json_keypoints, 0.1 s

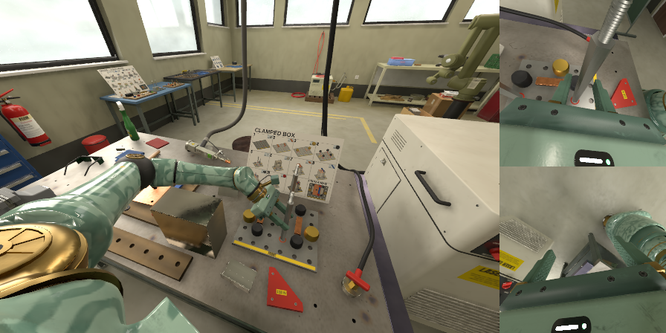R 266 -480 252, -1 0 -100, -91 42 1, 110. L 498 127 130, 10 -81 -57, -99 -12 0, 40. Base. Head 33 37. Camera 150 48 607, 67 44 -60, 55 -84 0
{"right": {"points": [267.7, -480.4, 371.7, 325.3, -507.5, 251.0, 207.4, -452.8, 252.4]}, "left": {"points": [486.0, 225.0, 198.4, 467.8, 123.6, 129.9, 527.5, 130.7, 129.9]}, "base": [0.0, 0.0, 0.000], "head": [0.580, 0.646]}

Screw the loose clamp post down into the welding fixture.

{"right": {"points": [268.0, -480.1, 371.8, 325.6, -507.1, 251.1, 207.7, -452.5, 252.5]}, "left": {"points": [488.5, 212.6, 243.1, 468.8, 121.9, 161.3, 528.5, 128.8, 161.4]}, "base": [0.0, 0.1, 0.000]}
